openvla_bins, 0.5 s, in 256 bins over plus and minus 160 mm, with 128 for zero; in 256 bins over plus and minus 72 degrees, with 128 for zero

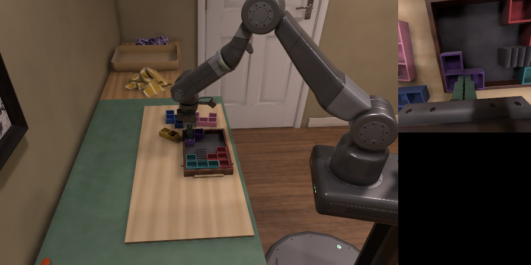R -36 11 1211, 0 82 58, 7 58 -81, 2. Base. Camera 746, 0 -82 -57

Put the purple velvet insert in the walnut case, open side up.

128 132 131 128 128 129 46 128 128 128
